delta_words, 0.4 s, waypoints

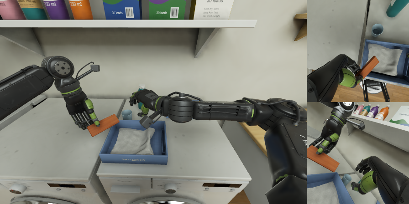R -70 301 400, -41 82 40, -53 -57 62, 39, tips 15 21 124, 21 75 126, 4 76 125, -12 75 121, -27 77 109. L -216 321 331, 53 71 -46, 46 -70 -55, 4, tips 16 -36 124, 20 -58 125, 4 -53 125, -12 -50 121, -27 -52 109. Base. Camera 1340, 0 55 83, 100 0 0

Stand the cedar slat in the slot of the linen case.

R right 82 down 23 away 70 tipnear 11 cw 13 tipright 5 open 1t500498500i500500500m500498500r500499500l500499500 L right 42 down 7 away 3 tipaway 3 ccw 7 tipleft 3 close 4t499487495i500507497m500505498r500501500l500500500
